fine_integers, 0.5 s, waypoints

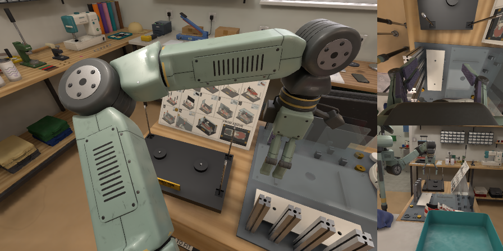R 510 -222 210, 0 0 -100, 91 -41 -1, 96. Base. Head -4 40. Camera 241 -5 538, 76 -5 -64, -6 -100 0
50978,-22228,20951,-26293,-17092,35,9628,0,0,0,-616,6998

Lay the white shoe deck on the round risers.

46631,-28091,19848,-26656,-16630,135,9627,-17,13,-1,-616,6998
